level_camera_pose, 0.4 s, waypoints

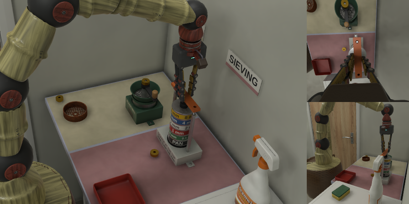R 158 835 1059, 4 100 2, 90 -5 42, 26. Camera 1088, 4 64 77, 100 -7 0
R540709515504600502590495542026

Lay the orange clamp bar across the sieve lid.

R540710515504600502590495542019
